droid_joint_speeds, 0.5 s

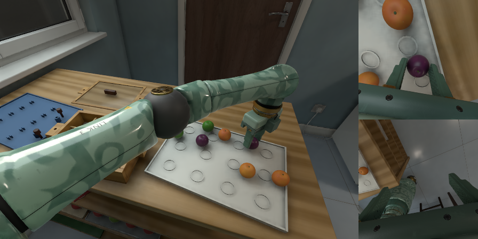R joints 136 52 -99 76 -131 143 148, 542 -384 303, 0 0 -100, 0 -100 0, 110. L joints 96 -8 -80 36 112 -109 -42, 638 -9 39, 0 0 -100, 86 -51 0, 42. Torso joints 215. Base. Head 26 41. Camera 198 37 455, 68 33 -66, 44 -90 0

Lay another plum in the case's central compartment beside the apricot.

[0.00, 0.00, 0.00, 0.00, 0.00, 0.00, 0.00, 0.00, 0.08, 0.03, 0.05, 0.07, 0.10, -0.14, 0.11, 0.64, 0.000, 0.000, 0.000, 0.000, 0.00, 0.00]
